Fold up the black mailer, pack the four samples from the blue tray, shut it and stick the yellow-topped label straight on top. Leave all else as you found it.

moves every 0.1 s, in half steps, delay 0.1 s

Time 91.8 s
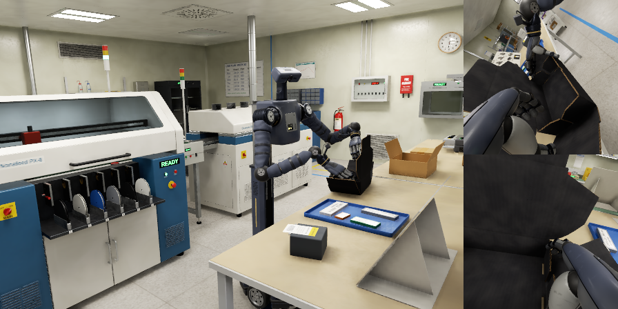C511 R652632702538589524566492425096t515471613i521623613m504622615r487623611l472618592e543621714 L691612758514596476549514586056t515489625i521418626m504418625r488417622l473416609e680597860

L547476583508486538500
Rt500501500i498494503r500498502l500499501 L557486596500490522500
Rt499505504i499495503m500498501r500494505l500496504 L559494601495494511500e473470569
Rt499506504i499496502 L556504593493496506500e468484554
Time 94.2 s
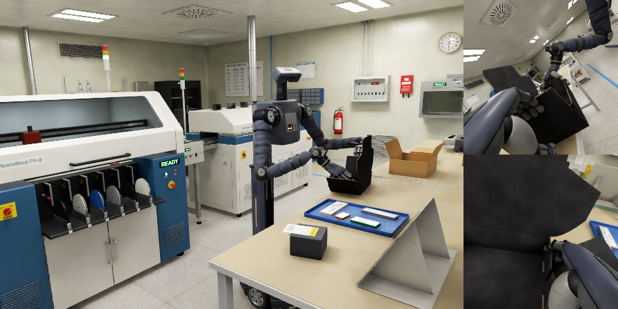C511 R652633702536590525566494425096t516476615i522618617m504619617r488613618l472610598e543621714 L694619765470581450541559570056t515489625i521418626m504418625r488417622l473416609e668607862

L481488448500506500500
L479496452
L479502456498502499500
L480508461
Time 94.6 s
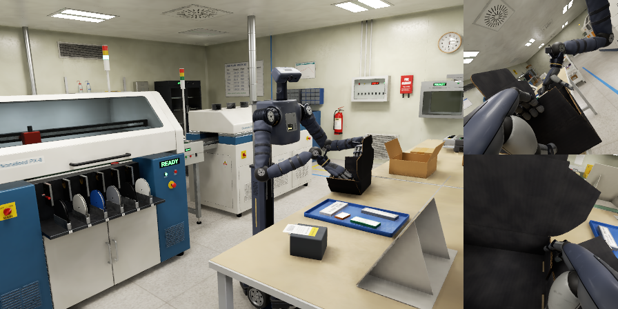C511 R652633702536590525566494425096t516473614i522618617m504620617r488613618l472610598e543621714 L690617755468581451544558568056t515489625i521418626m504418625r488417622l473416609e671608853

L479514463500500500500
L482520466503500499500
L482526471505500498500i501498500
L485530474506498496500
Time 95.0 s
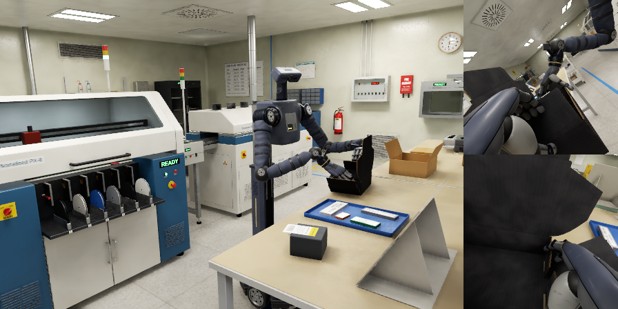C511 R652633702536590525566494425096t515473614i523619617m504620617r488613618l472610598e543621714 L685620747468582452545558568055t515489625i521419626m504418625r488417622l473416609e670610848

L485532479507500494500
L489526485515500489500i500499499
L494522489524500484500
L495520491528500481500
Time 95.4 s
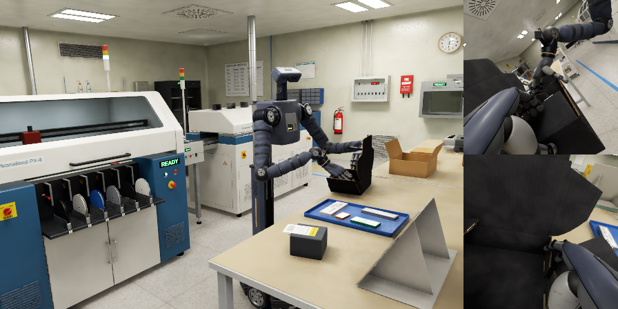C511 R652633702536590525566494425096t515473614i523619617m504620617r488613618l472610598e543621714 L683626743473588460548548573056t515489625i521417625m504418625r488417622l473416609e671611845

L497520492530500480500i500500501
L497522492530500480500
L497524492529500482500m500499500
L496524494528500481500
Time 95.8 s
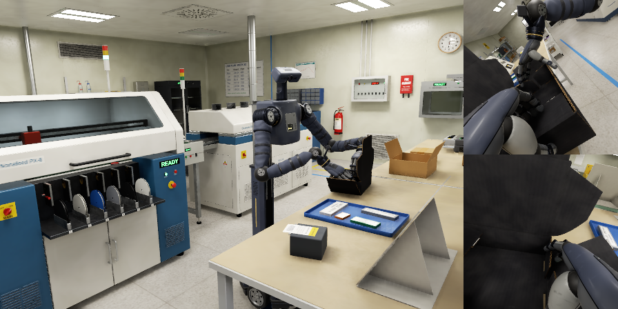C511 R652634702536590525566494425096t516473614i523619617m504620617r488613618l472610598e543621714 L682631742487597481554523581056t515489625i521417626m504418625r488417622l473416609e676607841

L496522494525500482500
L497516497517498490500
hold
L502502501501500498500i499501500m500501501
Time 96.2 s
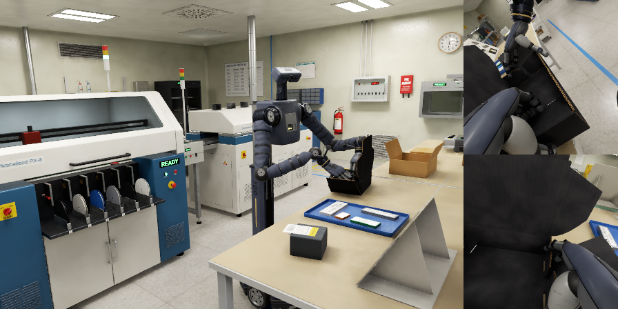C511 R652634702536590525566494425096t516473614i523619617m504620617r488613618l472610598e543621714 L682635742497600496554505584057t515489625i521417626m504417625r488417622l473416609e679605836

Li499501499
hold
Lt500499500r500502500l500502500
L501502498t500490500i500499501r500510500l500510500
L504504495t500489500r500512500l499512500
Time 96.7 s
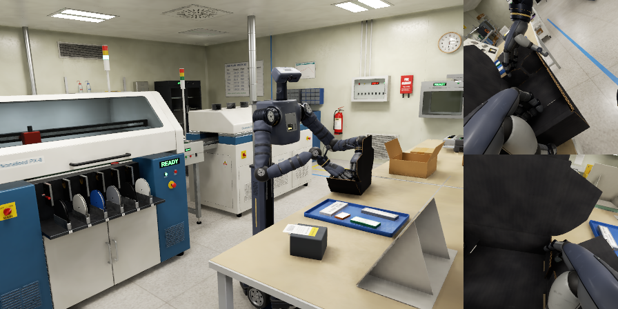C511 R652634702536590525566494425096t516473614i523619617m504620617r488613618l472610598e543621714 L682635742497600496555505584056t515488625i520418625m504417626r488417622l473416609e679605836

L505510498500502500500t500493499i501501500m500501499r500506500l500502500
L504516502i500505499m500502499r500500499
L505518504t500495499i500505500
L505518504t500493499i500506500m500504500r500501500l500501500
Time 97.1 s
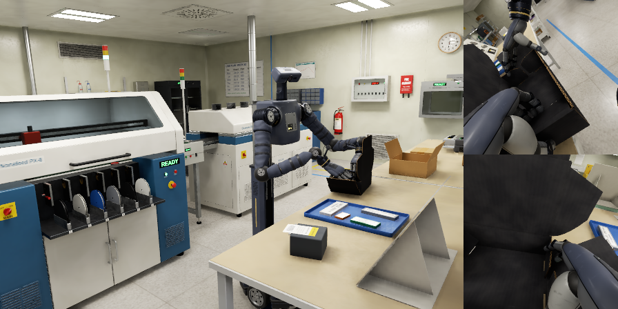C511 R652634702536590525566494425096t516473614i523619617m504620617r488613618l472610598e543621714 L683637742498600495556505583049t515482624i521419625m504418625r488424622l473423609e679605836

L505516504t500495500r500501500
L505514504m500504500l500503500
L503510503t500495500i500505500m500504500l500503500
L503508503t500495499l500503500
